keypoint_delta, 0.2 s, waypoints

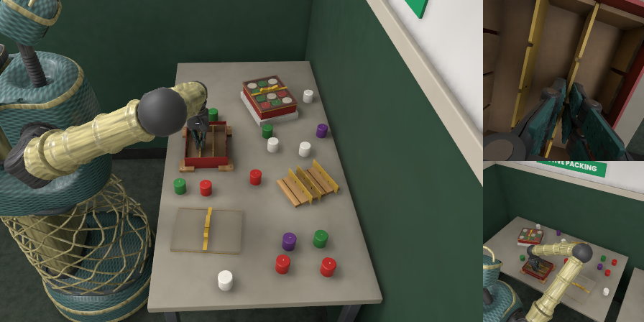R -151 1060 1163, 1 100 0, -100 1 -5, 8. Base. Camera 1098, 1 71 71, 100 -1 0

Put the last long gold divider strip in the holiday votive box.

R500500500512501501488501500 B500500500
